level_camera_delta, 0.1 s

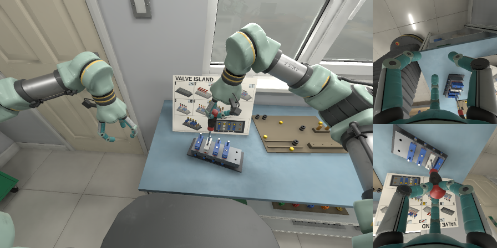R 105 351 389, -13 98 12, -90 -17 39, 14, tips 0 -12 144, 14 9 145, -14 9 144. L -238 411 353, 0 100 0, -24 0 97, 63, tips 0 39 147, 34 -20 147, -34 -20 146. Base. Head 5 46. Camera 1391, 0 72 69, 100 0 0

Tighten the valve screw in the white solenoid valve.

R501497502500460500486t500502499i474494484m523496488 L500500500i500500500m500500500 B500500500
